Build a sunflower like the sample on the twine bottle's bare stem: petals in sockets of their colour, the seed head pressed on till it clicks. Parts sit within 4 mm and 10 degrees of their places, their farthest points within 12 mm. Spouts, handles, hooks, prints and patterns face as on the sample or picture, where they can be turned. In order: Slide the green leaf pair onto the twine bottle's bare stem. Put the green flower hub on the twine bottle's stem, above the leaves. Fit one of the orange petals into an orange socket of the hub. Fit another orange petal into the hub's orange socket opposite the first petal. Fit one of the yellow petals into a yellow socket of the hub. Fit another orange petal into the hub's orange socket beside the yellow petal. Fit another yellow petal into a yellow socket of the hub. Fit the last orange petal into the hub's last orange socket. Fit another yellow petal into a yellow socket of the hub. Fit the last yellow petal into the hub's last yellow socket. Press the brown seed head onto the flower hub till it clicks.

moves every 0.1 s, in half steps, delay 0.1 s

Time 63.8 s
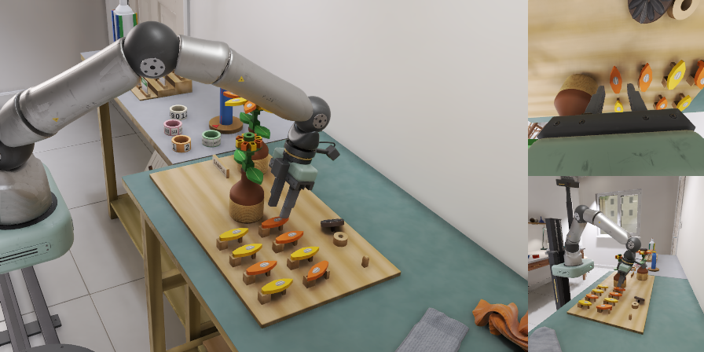C531 R518689517475596486550500413041e456592499

hold
R499508499
R497520500
R496530498
R495532497
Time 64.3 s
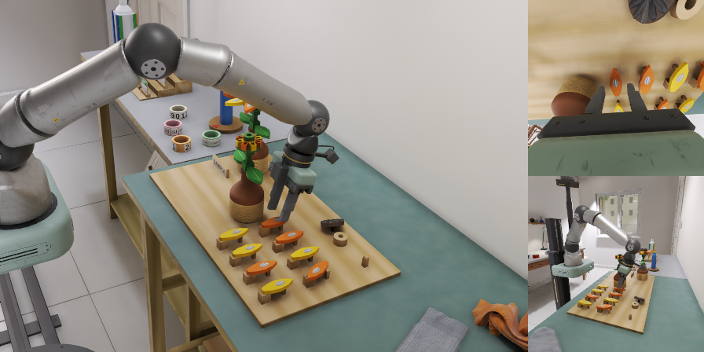C531 R517692517475596486550500413041e456593499

R496526498e507512493
R497518500e506510492
hold
hold
R500500500
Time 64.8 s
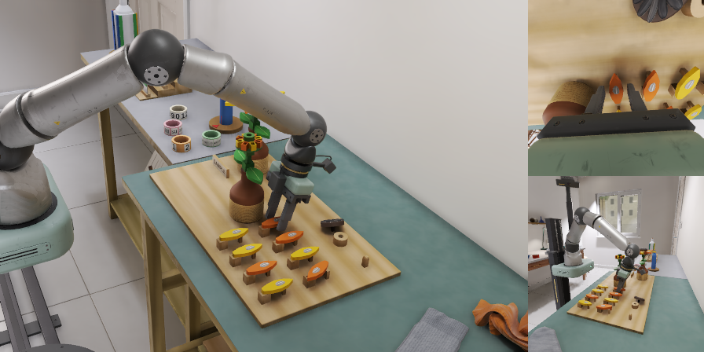C531 R516697516475596486550500413041e458595497

R500500500500500500460
hold
hold
hold
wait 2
R500490500
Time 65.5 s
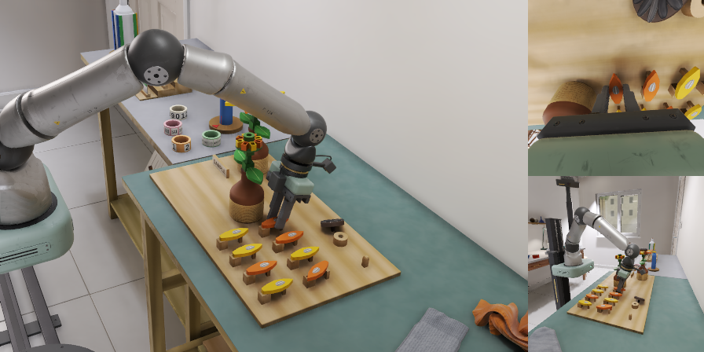C531 R516697516475596486550500413025e458595497

R500478500
R503462503500498500500
R507448507500494500500
R520436522500486500500
R533428537499480501500
